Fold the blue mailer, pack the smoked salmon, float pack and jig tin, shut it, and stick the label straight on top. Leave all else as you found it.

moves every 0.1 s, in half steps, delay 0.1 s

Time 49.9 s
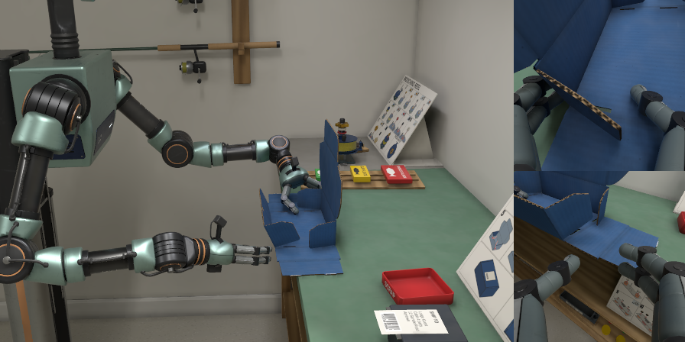C517 R499644569585527545549489414043t500469646i512529647m488529646e372624528 L536647653534550420406520472074t500543645i512452646m488453646e438613691

R487516490535540526500
R487516490534540524500
R496534495529534521500
R510568510515520513500
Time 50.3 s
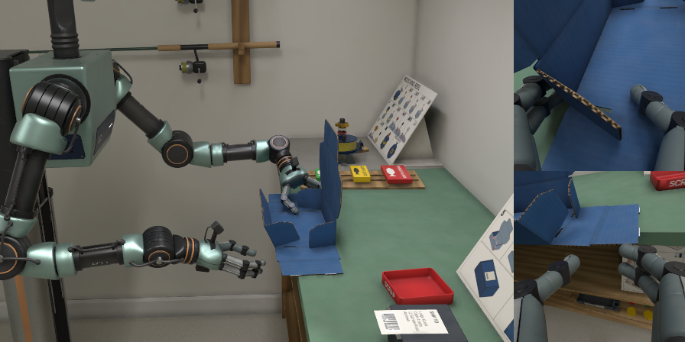C517 R497649566590533528523517404043t500469646i512529647m488529646e366626538 L536647653534550421406520472074t500543645i512452646m488453646e438613691

R516576518 Lt500501500m500502500
R510546513
hold
R501500502 Li500502500
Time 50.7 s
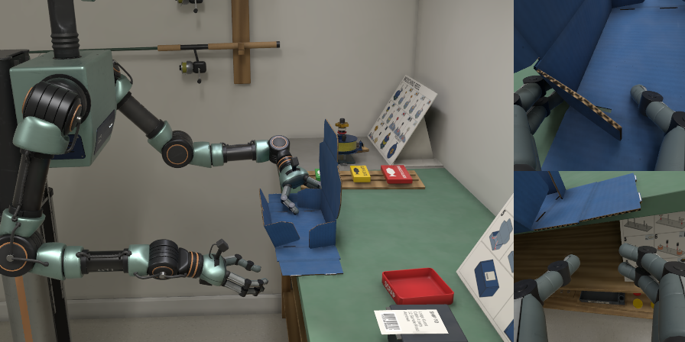C517 R499659568590534526520520404043t500469646i512529647m488529646e368628546 L536647653535550420406520472074t500543645i512452646m488453646e438614691

hold
R515500509 Lt500502500
R540502519500496500500
R561502526498494501500
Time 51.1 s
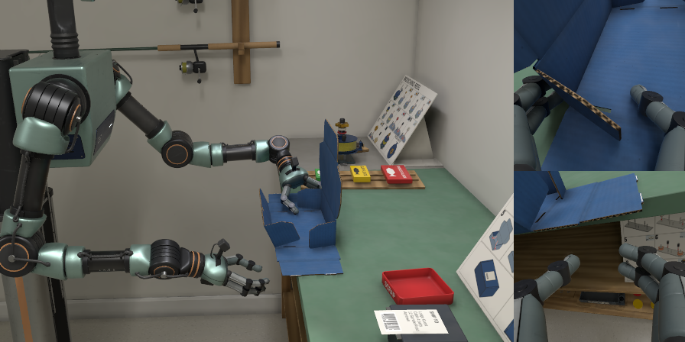C517 R502659570590534527521520404043t500469646i512529647m488529646e371630548 L536647653535550421406520472074t500543645i512451646m488453646e438614691

R564500527496494501500 Lt500502501
R552496521486492498500
R529488511474484495500
R511478501464478493500 Lt500500501i500503500m500503500
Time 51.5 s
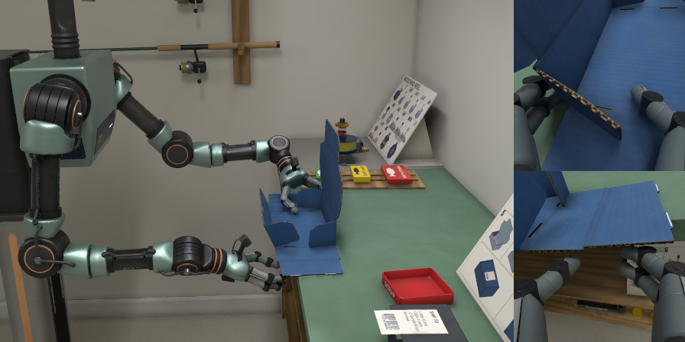C517 R512658574589536530528510405043t500469646i512529647m488529646e382632552 L536647653535550420406520472075t500544645i512451646m488453646e438614691

R506474498458476492500 Li500504500
R508472501458474492500 Lm500504500
R511468504460474491500
R511464507460472488500 Lm500503500
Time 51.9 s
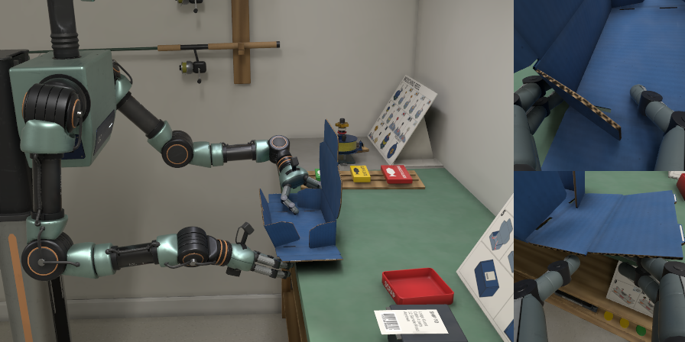C517 R513652574585539535544481413043t500469646i512529647m488529646e385632547 L536647653534550420406520472074t500543645i512451646m488453646e438613691

R510462510462470487500
R507460512463470488500
R502460516465470487500 Lt500499500m500504501
R496462518465468487500 Lt500497500i500507501m500506501
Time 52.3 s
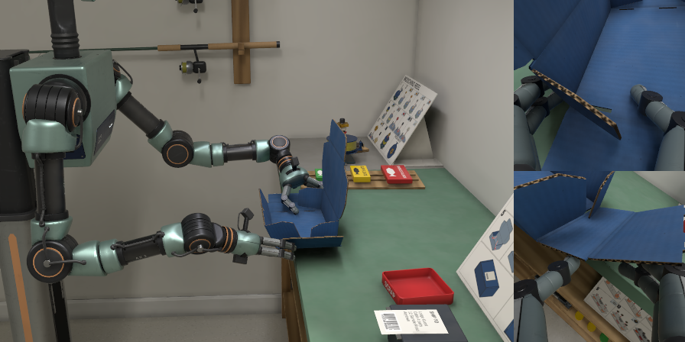C517 R514645576581542541558454433043t500469646i512529647m488529646e389631544 L537647654534550420406519472076t500544645i512450646m488452646e438613691

R493464521465466487500 Lt500495500i500509501m500507501
R492466522466468489500 Lt500496500m500507500
R488468524467468490500 Li500507500m500506500
R485472527465464491500i500499500 Lt500497500i500505500m500505500
